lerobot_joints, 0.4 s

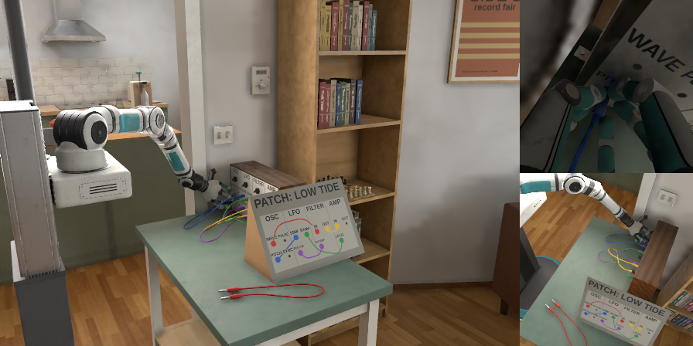R joints -43 87 55 74 -34 68, 736 445 68, 83 4 -56, -18 -92 -34, 23, tips 0 -14 147, 15 -5 146, 9 13 147, -17 22 147, -23 -10 147. Torso joints 795. Base. Camera -113 -1311 735, 48 83 -27, 86 -50 -1
{"j1.pos": -42.8, "j2.pos": 86.7, "j3.pos": 54.9, "j4.pos": 74.0, "j5.pos": -33.6, "j6.pos": 68.2, "grip.pos": 14, "thumb_x.pos": 0.0, "thumb_y.pos": -13.9, "thumb_z.pos": 146.9, "index_x.pos": 15.4, "index_y.pos": -5.0, "index_z.pos": 146.4, "middle_x.pos": 9.2, "middle_y.pos": 12.9, "middle_z.pos": 146.7, "ring_x.pos": -16.8, "ring_y.pos": 22.5, "ring_z.pos": 146.6, "little_x.pos": -23.4, "little_y.pos": -9.9, "little_z.pos": 147.0, "t1.pos": 795.5, "forward.pos": 0.0, "left.pos": 0.0, "turn_left.pos": 0.0}

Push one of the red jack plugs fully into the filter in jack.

{"j1.pos": -42.7, "j2.pos": 83.6, "j3.pos": 59.3, "j4.pos": 73.1, "j5.pos": -31.6, "j6.pos": 68.1, "grip.pos": 14, "thumb_x.pos": 0.0, "thumb_y.pos": -13.8, "thumb_z.pos": 146.9, "index_x.pos": 15.3, "index_y.pos": -4.5, "index_z.pos": 146.5, "middle_x.pos": 9.8, "middle_y.pos": 12.6, "middle_z.pos": 147.0, "ring_x.pos": -15.4, "ring_y.pos": 21.3, "ring_z.pos": 146.9, "little_x.pos": -24.5, "little_y.pos": -8.1, "little_z.pos": 147.0, "t1.pos": 795.6, "forward.pos": -0.1, "left.pos": -0.1, "turn_left.pos": 0.0}
